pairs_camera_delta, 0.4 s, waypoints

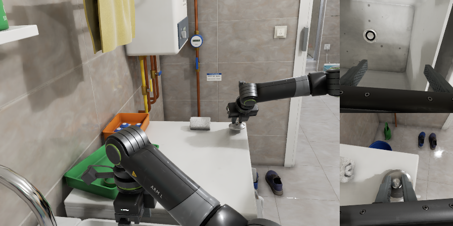R 281 31 1239, -1 47 88, 99 -9 5, 19. L -66 255 638, 7 92 38, 18 -39 91, 110. Camera 573, -6 -92 -38

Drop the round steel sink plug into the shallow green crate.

R: position x=-6 y=-41 z=-19 rotation rx=+0.1 ry=-0.5 rz=-0.1 grip=-19 | L: position x=+0 y=+0 z=+0 rotation rx=+0.1 ry=+0.0 rz=+0.1
